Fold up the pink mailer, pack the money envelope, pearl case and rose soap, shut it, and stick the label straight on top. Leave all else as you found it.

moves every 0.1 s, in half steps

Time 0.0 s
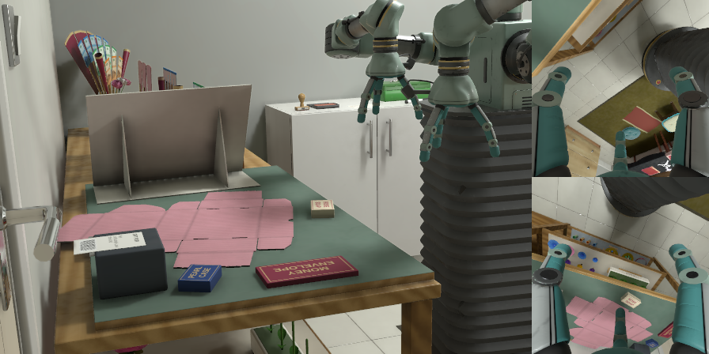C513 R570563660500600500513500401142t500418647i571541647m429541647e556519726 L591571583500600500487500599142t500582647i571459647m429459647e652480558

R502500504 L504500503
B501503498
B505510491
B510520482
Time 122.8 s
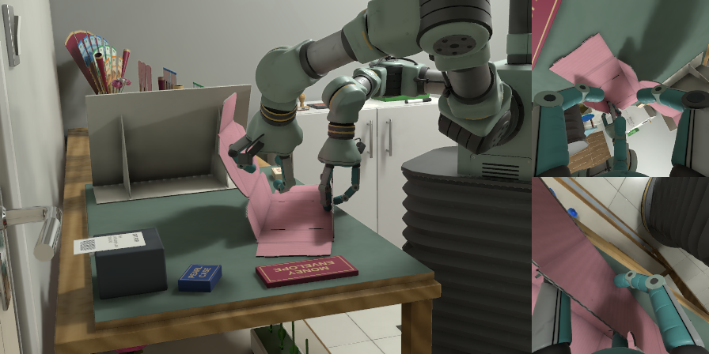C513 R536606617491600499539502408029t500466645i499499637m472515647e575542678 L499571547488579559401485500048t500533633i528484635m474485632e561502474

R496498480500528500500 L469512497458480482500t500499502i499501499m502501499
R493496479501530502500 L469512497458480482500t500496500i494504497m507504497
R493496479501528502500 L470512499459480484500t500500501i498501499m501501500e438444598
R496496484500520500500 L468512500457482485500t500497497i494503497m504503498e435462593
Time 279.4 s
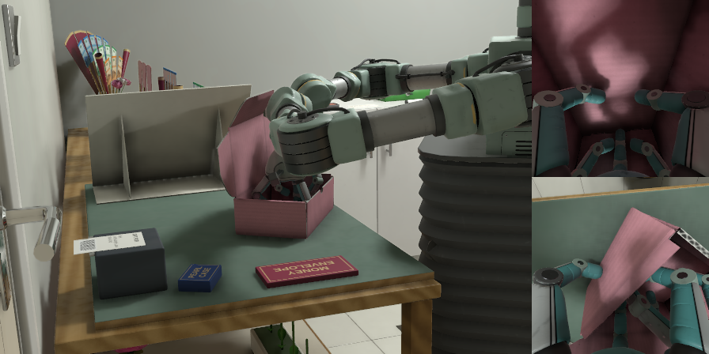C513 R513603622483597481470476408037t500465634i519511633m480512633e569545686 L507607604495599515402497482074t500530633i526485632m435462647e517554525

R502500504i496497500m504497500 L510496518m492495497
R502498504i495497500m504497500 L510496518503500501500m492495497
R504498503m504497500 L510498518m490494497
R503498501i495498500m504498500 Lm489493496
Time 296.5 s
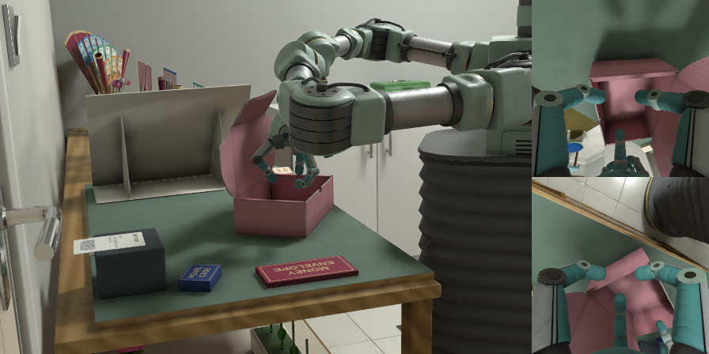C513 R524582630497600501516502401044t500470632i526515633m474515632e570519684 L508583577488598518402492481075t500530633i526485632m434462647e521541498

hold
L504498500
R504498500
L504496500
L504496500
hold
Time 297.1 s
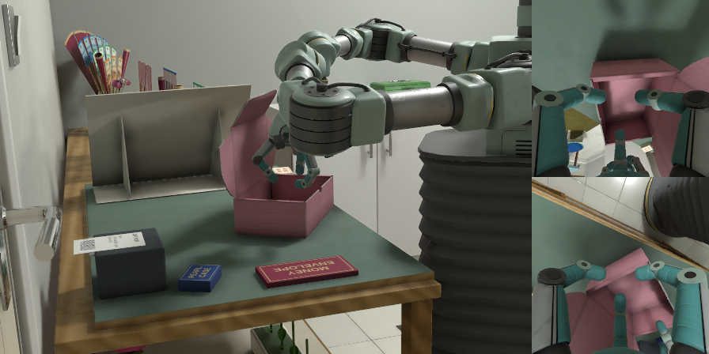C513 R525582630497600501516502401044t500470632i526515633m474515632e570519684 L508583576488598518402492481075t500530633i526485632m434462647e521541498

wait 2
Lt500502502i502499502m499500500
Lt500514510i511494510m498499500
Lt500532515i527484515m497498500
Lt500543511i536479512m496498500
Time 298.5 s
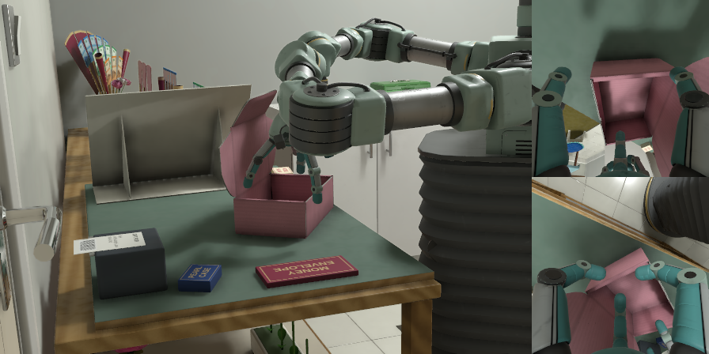C513 R525582630497600501516502401047t500469634i527516634m473516634e570519684 L508583576488598518402492481142t500582646i571459647m429459646e521541498

Rt500469515i527516515m473516515
Rt500458512i536521512m464521512
Rt500462504i532518504m468518504
Ri520511499m480511499
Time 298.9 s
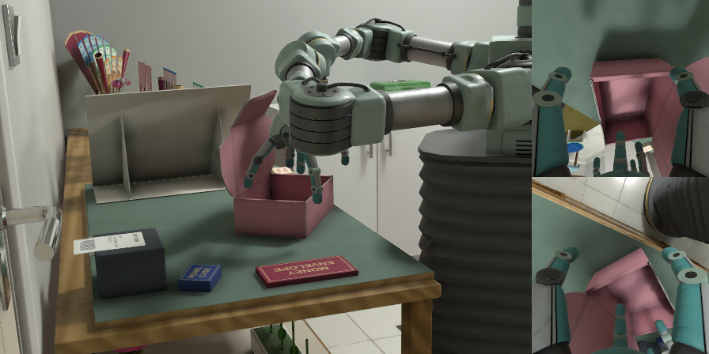C513 R525582630497600501516502401137t500423648i566538648m434538648e570519684 L508583576488598518402492481142t500582646i571459647m429459646e521541498

Rt500491498
Rm497502499
hold
R503496526t500509500i492496500m508496500 L504502482498512501500t500494500i496503500m505503500
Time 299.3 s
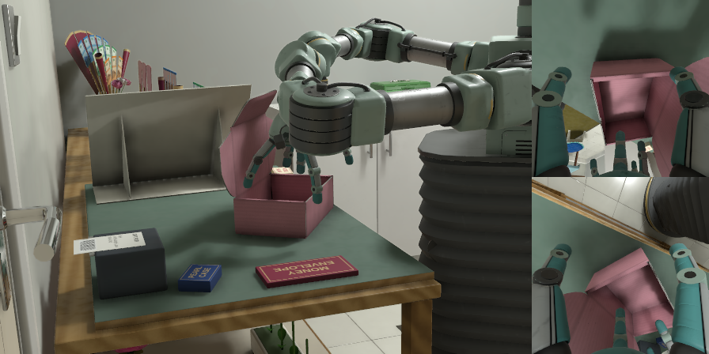C513 R525582630497600501516502401142t500418647i571541647m429541647e570519684 L508583576488598518402492481142t500582646i571459647m429459646e521541498

R506496570t500512500i489494500m511494500 L507506450493534504500
R509496612502502499500t500511499 L510512419489556504500t500494500i496502500m504502500
R513498635504502500500t500508499i492495499m508495499 L513514404487568505500t500498500i499500500m501500500
R512498642t500506499i492495499m509495499 L515516398486574503500t500494502i492505502m509505502
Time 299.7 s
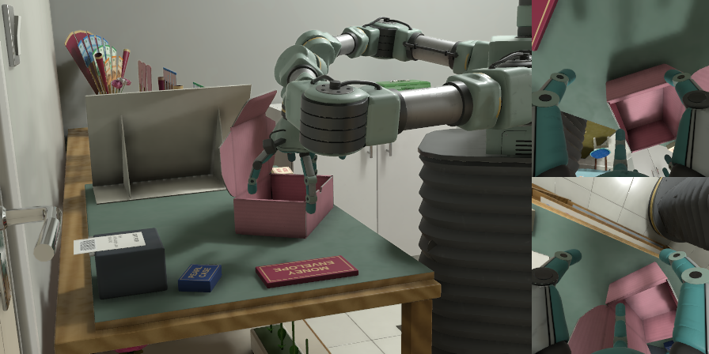C513 R526582647497600502515503401118t500433647i558533647m442533647e577519693 L510586564491598515401489511135t500575647i566462647m435462647e525539488

R511498645504500500500t500505500i491495500m510494500 L514518397486574503500t500499500i498501500m502501500
R501502643504500498500t500505500i490494500m510494500 L513518395486574503500t500496502i493504502m507504502
R489510641504502498500t500507500i490494500m510494500 L513518395486574503500t500489502i485508502m515509502
R470520635506502499500t500508500i492495500m504498500 L513516395488574502500t500501499i502499499m497498499
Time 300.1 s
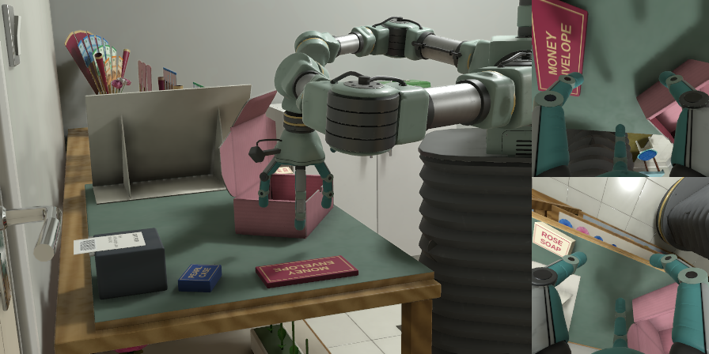C513 R525582670498600504515504401094t500441646i546526647m454526647e587519702 L512589547494599511415490551111t500566649i554468649m447469649e533537475

R452528629t500508500i496498500m504497500 L513518395489574501500t500505498
R440534622t500508500i497499500 L513516395489574501500
R430536618504502500500t500499501i496498500m505497500 L513518395490574499500
R429538617504502500500t500507500i485491498m515492498 L514516397490576499500
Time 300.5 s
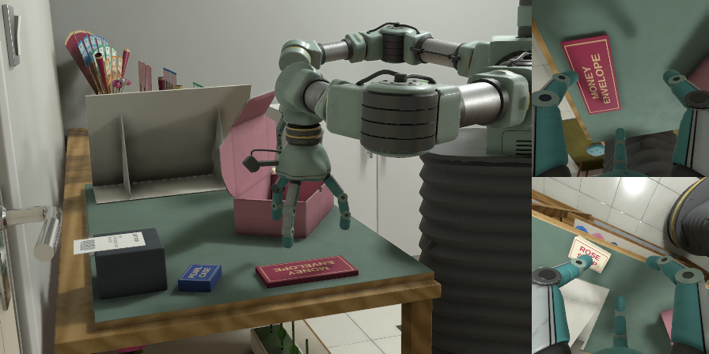C513 R515588691499600506514506401083t500446647i541524647m458524647e586522702 L513592529498600506443493582131t500574647i563464647m436463647e543536463

R429538617506502499500t500504500i500500499m501500500 L514516397490576499500
R443532595t500510499i493496499m507496499e442526448 L512514414491562500500
R465518560t500500499i507504501m493504501 L509508445493540499500
Rt500498500
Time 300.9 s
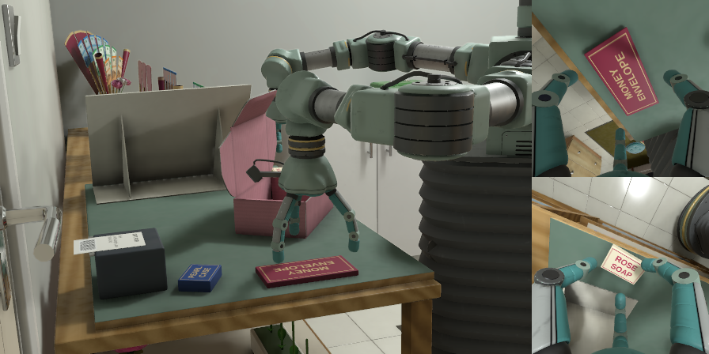C513 R506593705500600508514508401074t500453646i538522646m462522646e577527695 L515595516500600503473497596131t500574647i564463647m436463647e552536455

hold
hold
R502498499501500502500
hold
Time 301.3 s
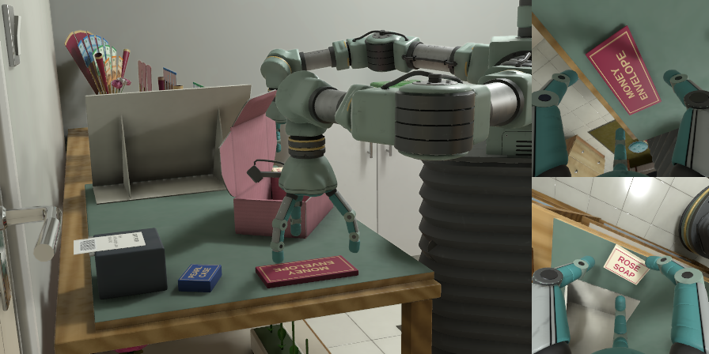C513 R506593706499600509514509401081t500451647i542524647m458524647e577526694 L515595516500600502474498596131t500574647i564463647m436463647e552536455

hold
L500522504
L498546508501498502500
L499566507
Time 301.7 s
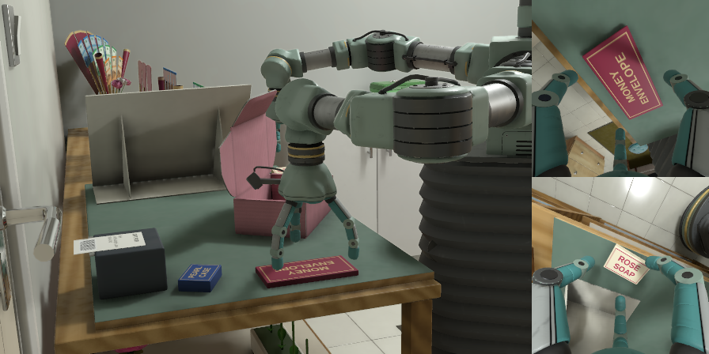C513 R506593706499600509514509401081t500451647i542524647m458524647e577526695 L514599516499600502473498596131t500574647i564463647m436463647e552537455

L501568506
L502548504500500500500
L503526501
hold
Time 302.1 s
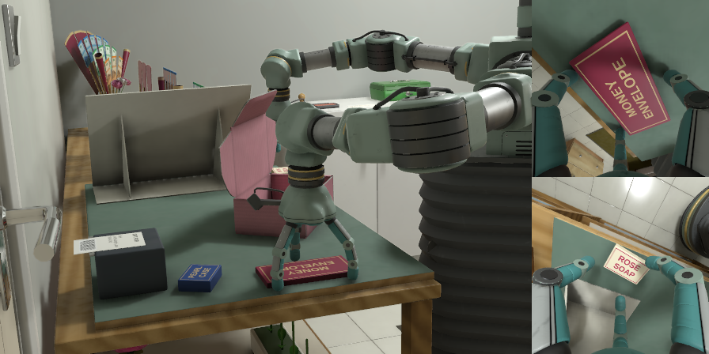C513 R506593706499600509514509401081t500451647i542524647m458524647e577526695 L514607517499600502473498596131t500574647i563463647m436463647e551540456

hold
hold
hold
Lt500494500i496502500m504503500
hold
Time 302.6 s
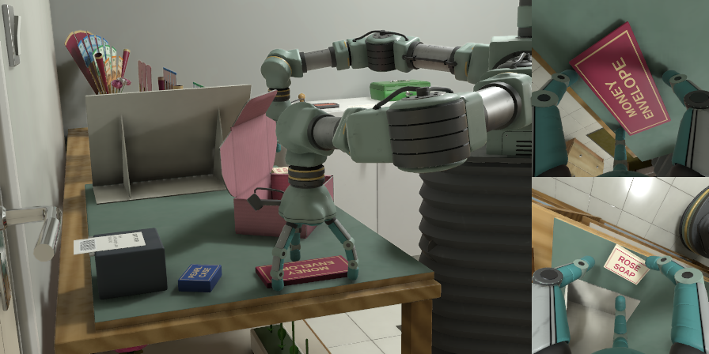C513 R506593706499600509514509401081t500451647i542524647m458524647e577526695 L514607517499600502473498596129t500571647i563464647m437463646e551540456

Lt500495500
Li495503500m505503500
Lt500499500i495503500m506503500
Lt500502500i494503500
Lt500504500i494503501m506503501
Li494504501m507504501
Li494504501
hold
Li494503501m506503501
Lm506503501
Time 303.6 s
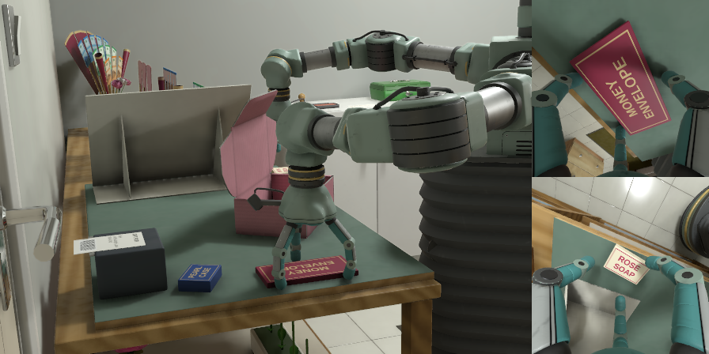C513 R506593706499600509514509401081t500451647i542524647m458524647e577526695 L514607517499600502473498596119t500572647i557467646m444467646e551540456

Li494503501
hold
Lm505503500
hold
Li499501500m505503500
Lm506504501
Lm506504501
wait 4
Lt500498500m501501501
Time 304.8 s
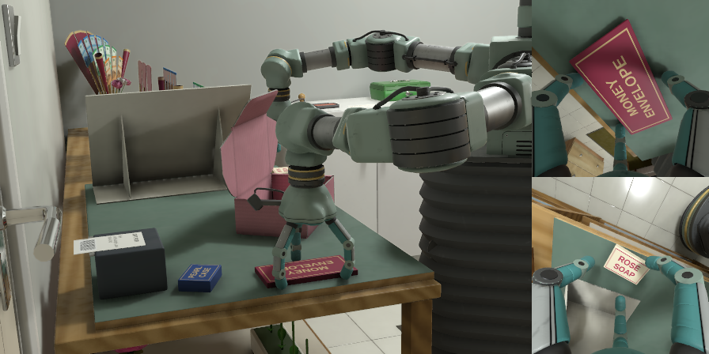C513 R506593706499600509514509401081t500451647i542524647m458524647e577527695 L514607517500600502473498596116t500571647i557468646m448469646e551540456

Lt500492500i493504501m506504500
Lt500488501i487507502m512507501
Lt500485501i482510501m518511500
Lt500488500i482510500m517510499
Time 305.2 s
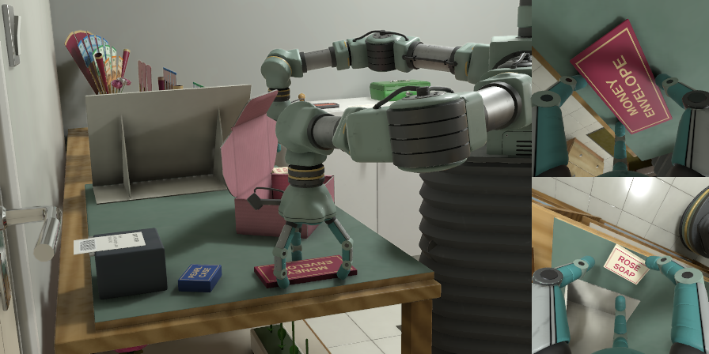C513 R506593706499600509514509401081t500451647i542524647m458524647e577527695 L514607517499600501473498596101t500563647i550470647m453471647e551540456

Lt500488500i485510500m515510499
Lt500486500i490508500m513511499
Li492508500m511512499
Li492509500m511513499
hold
Lt500487500m510514499
hold
Li493510500m509515499
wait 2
L503490501
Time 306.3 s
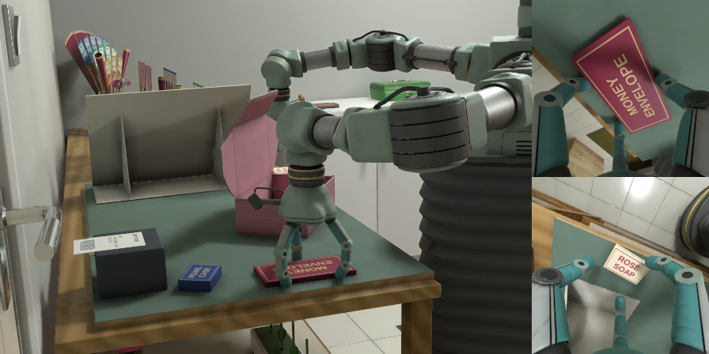C513 R506593706499600509514509401081t500451647i542524647m458524647e577527695 L514607517499600501473498596097t500563647i547472647m455472646e551540456

L503472501i494509500m508515499
L503454501
L503440501i497508500m507514499
L503446501
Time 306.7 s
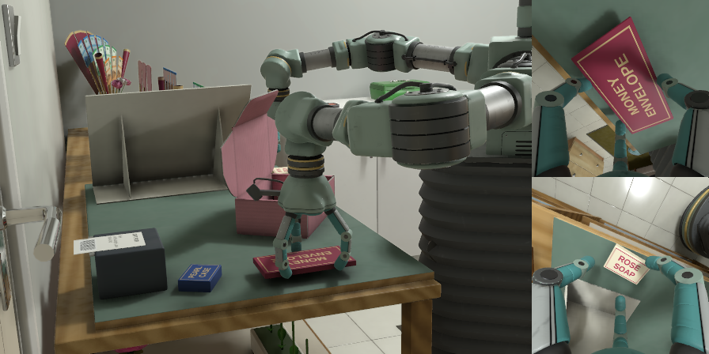C513 R506593706499600509514509401081t500451647i542524647m458524647e577526695 L514601517499600502473498596097t500564646i546473647m455474647e551538455

L503464501
L503482501
Li498509499m508513499
hold
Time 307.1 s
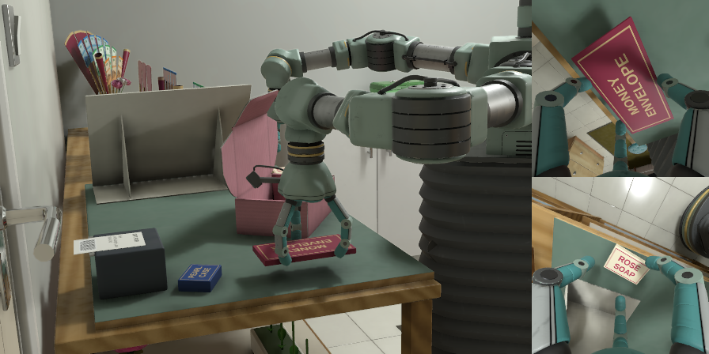C513 R506593706499600509514509401081t500451647i542524647m458524647e577526695 L514597517499600502473498596097t500565646i546474647m455474647e551537455

hold
L501466531500486500500
R502498499 L500438562500472500500
L497422593500462500500
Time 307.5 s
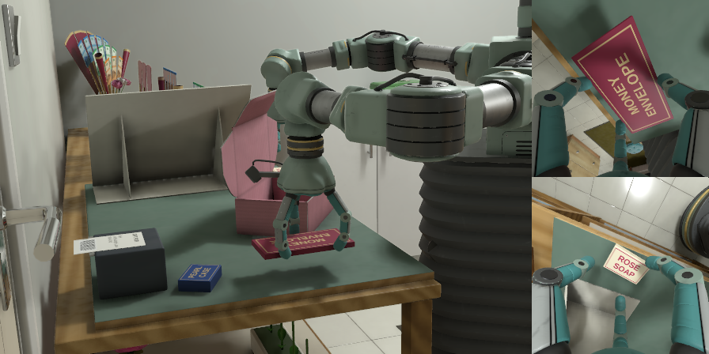C513 R506593706499600509514509401081t500451647i542524647m458524647e577526695 L514594520499600502467498595097t500565646i547474647m455475647e549536457

L498430608500458500500e419468581
L498450620500456500500
L499470626500456500500
L498486629500458500500
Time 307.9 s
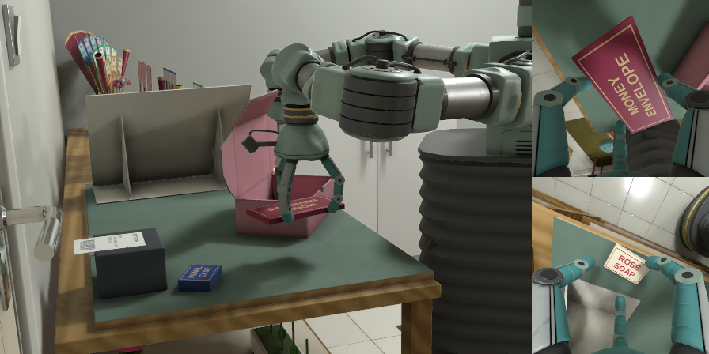C513 R506593706499600509514509401081t500451647i542524647m458524647e577526694 L513584539499600502446498584097t500565646i547474647m455475647e536531471

L497496632500458500500
L497498632500458500500
L498498633501458502500
L498498633501458502500
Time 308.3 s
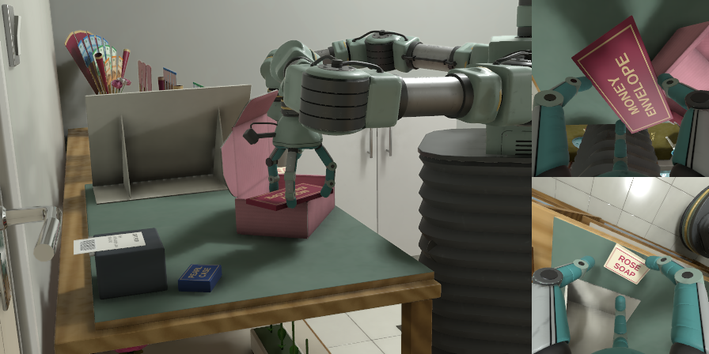C513 R506594706499600509514509401081t500451647i542524647m458524647e577526694 L512584561499600501427498569097t500565646i547474647m455475647e524532491

L500498632501458502500
L499498631500458500500
L498498629500460500500
L498504620501462502500
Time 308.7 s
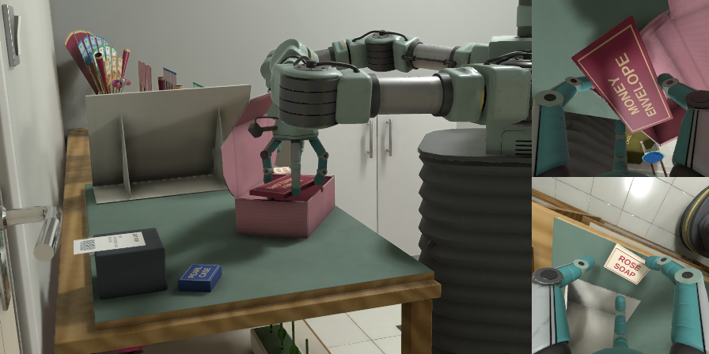C513 R506594706499600509514509401081t500451647i542524647m458524647e577526695 L512584582499600500413498549097t500565646i547474647m455475647e517533512

L500512607501466502500
L503534580501474502500
L507556553503482501500
L509586525
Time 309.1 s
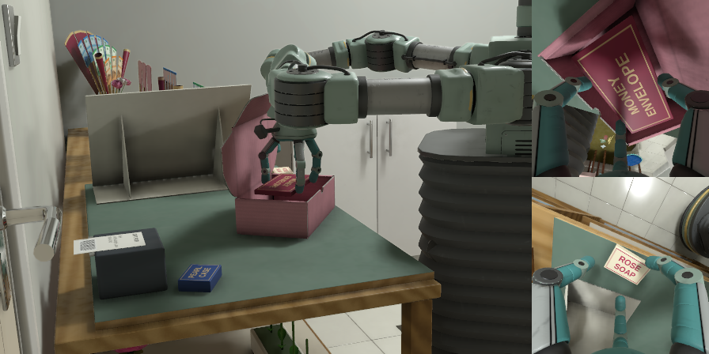C513 R506594706499600509514509401081t500451647i542524647m458524647e577526695 L512589598498600500406498534097t500565646i547474647m455475647e516537528

L511602508
L509586500500498500500
L507556496
L505530497
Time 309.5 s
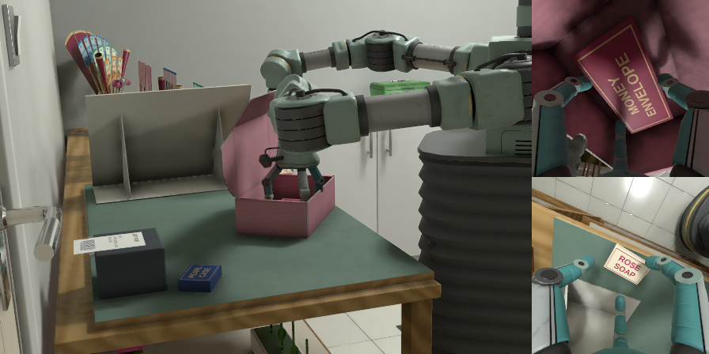C513 R506594706499600509514509401081t500451647i542524647m458524647e577526695 L513603599498600500405498532097t500565646i547474647m455475647e516547529

L505518497
L504510498
hold
hold
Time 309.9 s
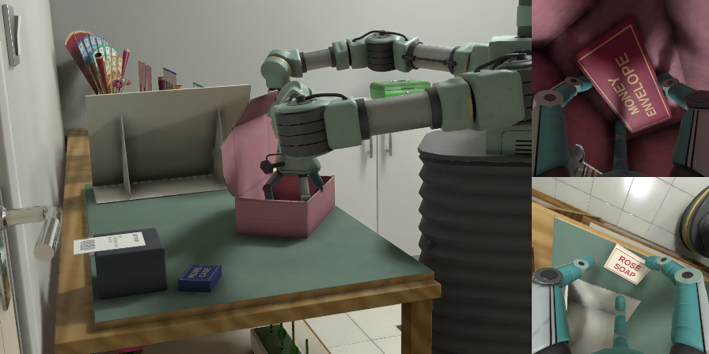C513 R506593706499600509514509401081t500451647i542524647m458524647e577526695 L514606599498600501405498532097t500565646i547474647m455475647e517548528

hold
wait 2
R504496495
hold
hold
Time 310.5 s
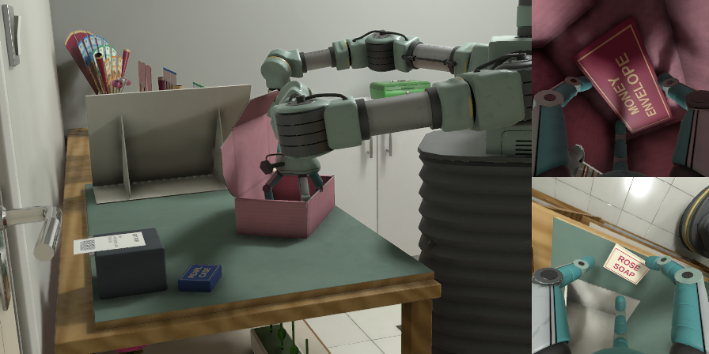C513 R506593706499600509514509401081t500451647i542524647m458524647e577526695 L514606599498600501405498532097t500565646i547474647m455475647e517548528

hold
R504520498 Lt499488501i498505500m506508499
R505546497 Lt500496501i500502500m502503500
R507568496500502500500 Lt500501500i501500500m499500500
R505568497 Lt500502500i502499500m498499500
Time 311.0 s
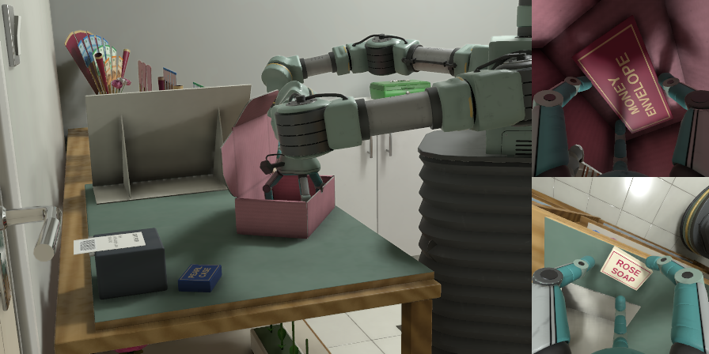C513 R506599706499600509513509401082t500451647i542524647m458524647e577530695 L514606599498600501405498532099t500567646i547474647m455474647e517548528

R504548498 Lt500503500i503498500m496499500
R504524498 L501494497t500503500i504498500m495498500
L499470498t500508500i513492500m484491500e499494503
L497442499i515490500m479488499e497474504
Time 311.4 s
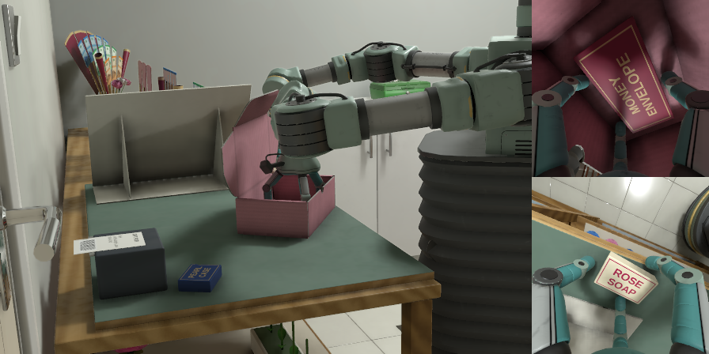C513 R506606706499600509513509401082t500451647i542524647m458524647e577533695 L514605599498600500405498532112t500572646i553471647m449471647e516548528

L494418501t500502500i511493499m487492499e496454509
L494410501m496497499
L494410501t500497500m501500500
L494414501
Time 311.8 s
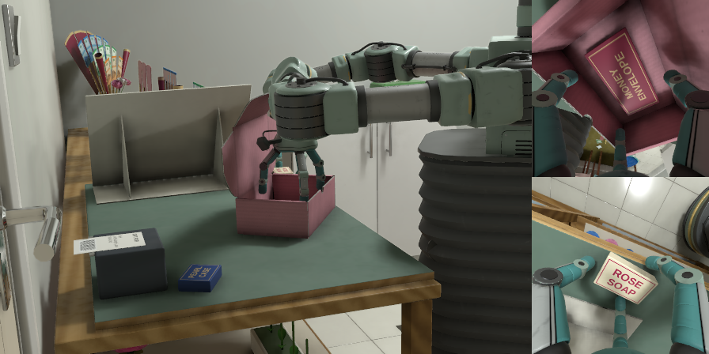C513 R507606706499600509513509401082t500451647i542524647m458524647e577534695 L512592599498600501405498532131t500574646i563464646m436463646e516540529

L496436500
hold
hold
L502496499
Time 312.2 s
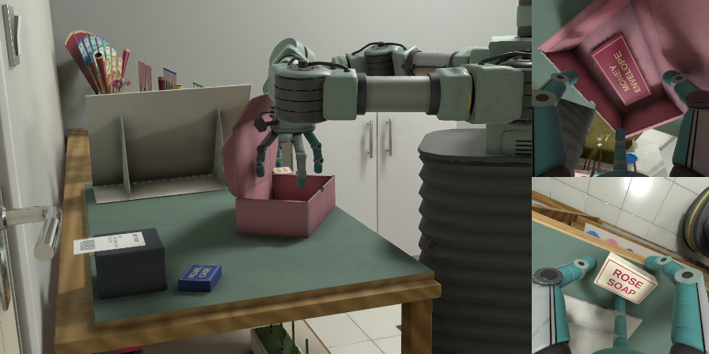C513 R507606706499600509513509401082t500451647i542524647m458524647e577534695 L511584600498600500405498532130t500573646i564464646m437463646e516534530

hold
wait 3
L502498495
hold
hold
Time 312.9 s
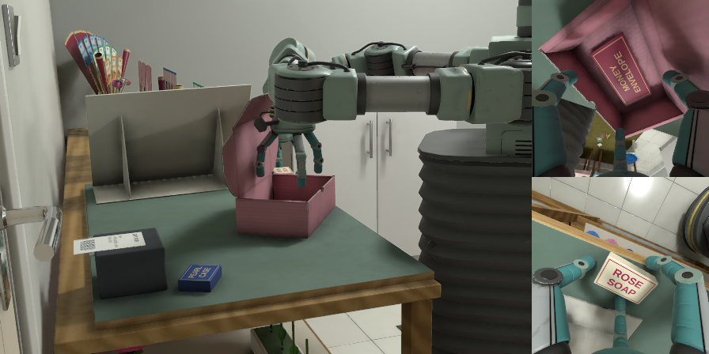C513 R507606706499600509513509401082t500451647i542524647m458524647e577533695 L511584599498600500405498532130t500573646i564464646m437463646e516534529

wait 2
Rt500505500i496498500m504498500
hold
Rt500505500i496497500m504498500
Rt500505500i496497500m504497500
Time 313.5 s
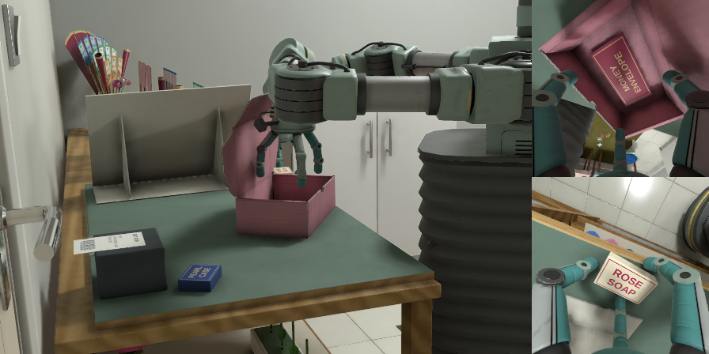C513 R507606706499600509513509401073t500456647i539522647m461523647e577533695 L511584599498600500405498532130t500573646i564464646m437463646e516534529

Rt500505500i496497500m504497500
Rt500505500i495498500m505497500
Rt500505500i495498500m505497500
Rt500505500i495497500m505498500
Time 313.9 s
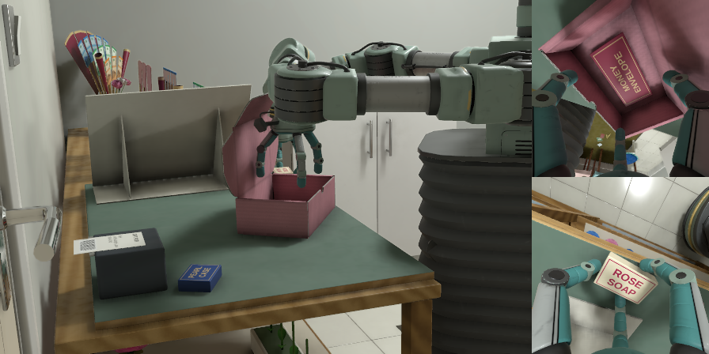C513 R507606706499600509513509401062t500462647i534520647m466519647e577534695 L511584599498600500405498532130t500573646i564464646m437463646e516534529

Rt500505500i495497500m505497500
Rt500499500i495497500m501500500
Rt500504499i494497498m506497498
Rt500508497i490494496m511494496
Rt500513497i486492495m516491495
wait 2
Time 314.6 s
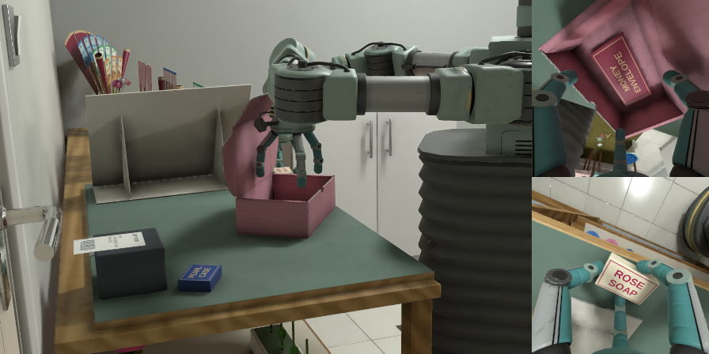C513 R506606706499600509513509401054t500466646i530517646m469517646e577534695 L511584599498600500405498532130t500573646i564464646m437463646e516534529

Rt500510497i486493495
hold
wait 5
R502486499
R502468499
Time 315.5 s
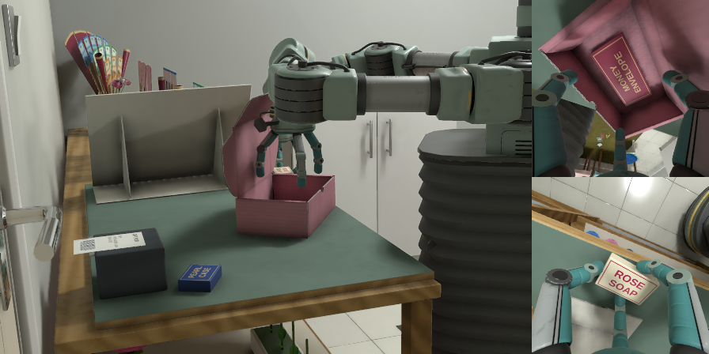C513 R506605706499600509513509401054t500466646i530517646m469517646e577533695 L511584599498600500405498532130t500573646i564464646m437463646e516534529

R502450499
R503438496
R504446495
R503464496
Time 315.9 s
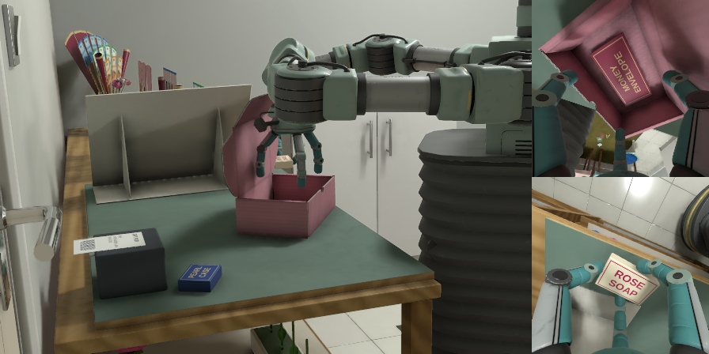C513 R506597706499600509513509401054t500466646i530517646m469517646e577529695 L511584599498600500405498532130t500573646i564464646m437463646e516534529

R504482498
hold
hold
hold
R528484464500488500500 L497496474500476500500t500496500i495502500m504503500
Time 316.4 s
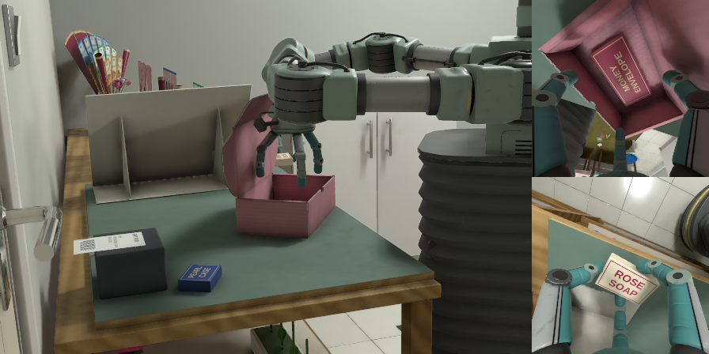C513 R506596706499600509513509401054t500466646i530517646m469517646e578528695 L511584599498600500405498532130t500573646i564464646m437463646e516534529

R551470431500474500500 L490496448498454501500t500488500i488506500m511507500
R572458403500464500500i486494495m515493495 L485496428498434501500i488506500m511506500
R578454393499462498500 L485496419498430501500t500492500i489507500m511506500
R578456393499462498500 L485498419498428501500t500495500i490506500m510506500
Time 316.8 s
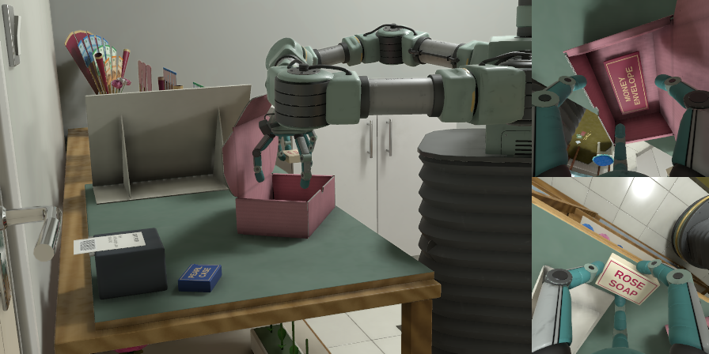C513 R515591693497600509529509405054t500466646i530518646m469517646e586522702 L509584590498600499400498503104t500561646i551470646m448470646e516535521

R578458393497462499500 L483500420498428501500t500496500i495503500m505503500
R576458394497462499500 L482500421496426502500t500494500i496502500m505503500
R574458393497462499500 L482498421496426502500i499501500m501501500
R561462391499462498500 L483498420496428502500t500500501i493504500m507504500
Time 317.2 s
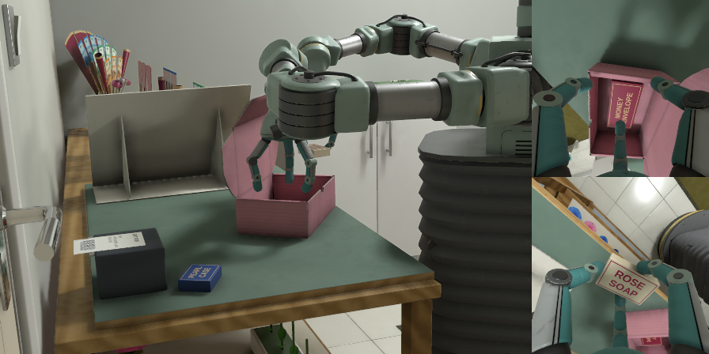C513 R527585676496600507549508413054t500466646i530518646m469518646e592516705 L506584577498600497408497462090t500555646i545474646m455474646e517537510

R541468388499460498500 L483498420497428504500t500500501i499501500m501501500
R509478383499460498500 L479500416497428504500t500496500
R482486380499460498500 L470502409497430504500t500498500i499500500m501501500
R462494377500462500500 L456506399497436504500t500495500i493504500m507504500e524518432
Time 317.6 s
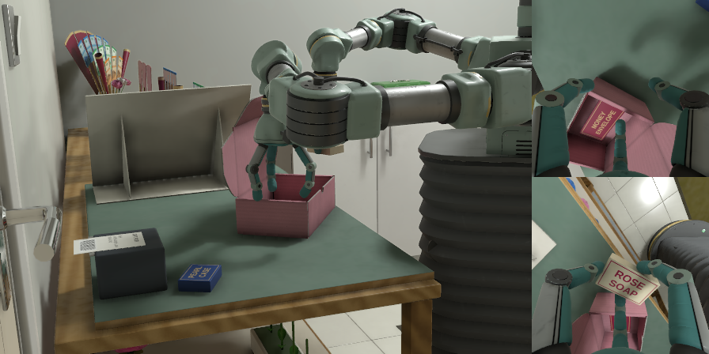C513 R531580657495600506567508426054t500466646i530518646m469518646e586513700 L502584564498600495431495428086t500553647i543475646m457475646e520539500

R452496376500462500500 L442512390497446504500t500498500i501499500m499499500
R449496375500462500500 L431516387499456503500
R449496375498462501500 L427518387498464501500
R450498377498462501500 L425518388498470501500
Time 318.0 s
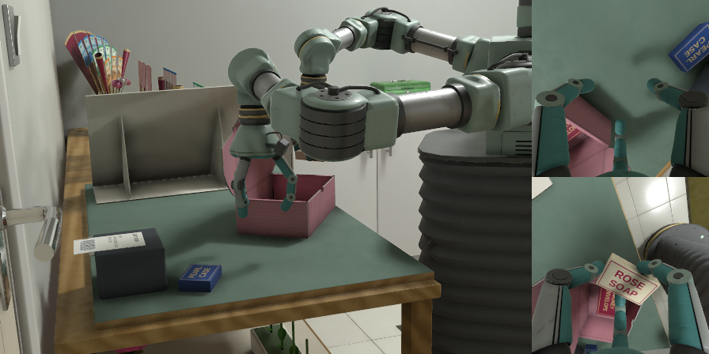C513 R522580637494600505581508442054t500466646i530518646m469518646e573512686 L492587545498600494454494412085t500551647i543475646m457475646e525541488

R450500379499462503500 L426520390497472504500
R453504386499464503500 L424520391497472504500
R459512397501466502500 L424520391497470504500
R473532419500474500500 L423518389497470504500
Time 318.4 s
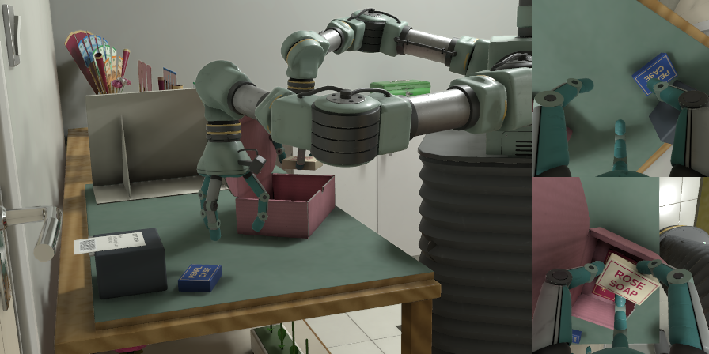C513 R514581617492600504591508461054t500466646i530518646m469518646e562513670 L479591527499600493469493405086t500551647i544475646m456475646e528542482

R487556443500482500500 L429518395497472504500
R500586468 L450512425499480503500
R508602486499496503500i485494496m516494495 L476504461
R511588494 L494498489
